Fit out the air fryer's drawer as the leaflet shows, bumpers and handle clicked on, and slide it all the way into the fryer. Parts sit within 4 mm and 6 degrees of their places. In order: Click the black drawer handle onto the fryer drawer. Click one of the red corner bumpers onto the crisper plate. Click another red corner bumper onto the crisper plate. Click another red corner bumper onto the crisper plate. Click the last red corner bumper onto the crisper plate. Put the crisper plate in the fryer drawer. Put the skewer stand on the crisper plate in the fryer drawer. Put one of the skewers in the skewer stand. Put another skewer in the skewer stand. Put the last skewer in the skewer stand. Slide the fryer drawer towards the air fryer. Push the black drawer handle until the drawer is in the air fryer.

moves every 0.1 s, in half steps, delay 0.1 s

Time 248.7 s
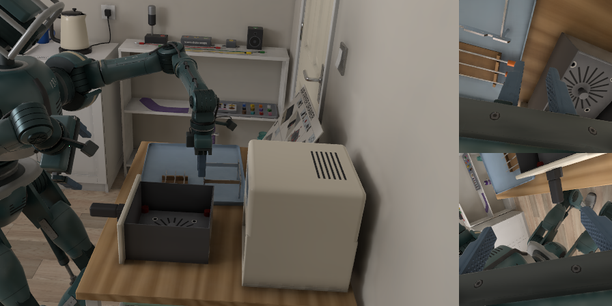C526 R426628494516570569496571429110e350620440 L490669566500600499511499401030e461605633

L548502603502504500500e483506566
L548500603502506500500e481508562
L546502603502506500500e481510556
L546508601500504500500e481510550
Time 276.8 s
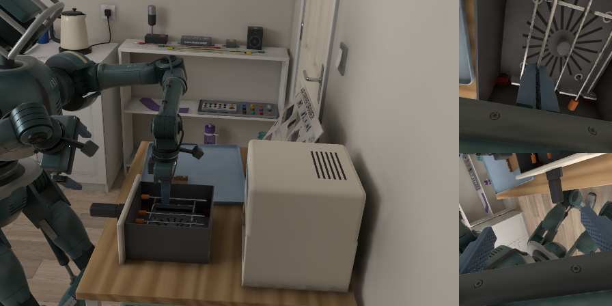C526 R426628494516570569496570429110e350620440 L466678537500600501498501400003e462610611

hold
L502508502500502500500
L502516502
L500520502
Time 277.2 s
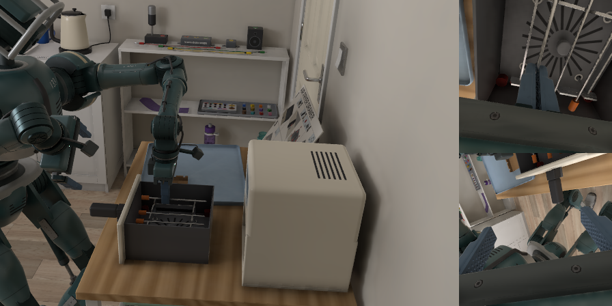C526 R426628494516570569496570429110e350620440 L466679537500600500497500400003e462610611

L500516502500500500512
L500510502
L500504500
hold
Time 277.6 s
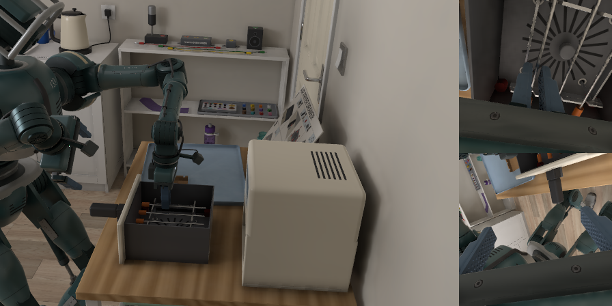C526 R426628494516570569496570429110e350620440 L466682537500600500497500400015e463612611

hold
hold
R514518504490502496460 L500472502
R530540509480504492460 L498446502500496500516
R544560513468504487460 L496446506498478504500
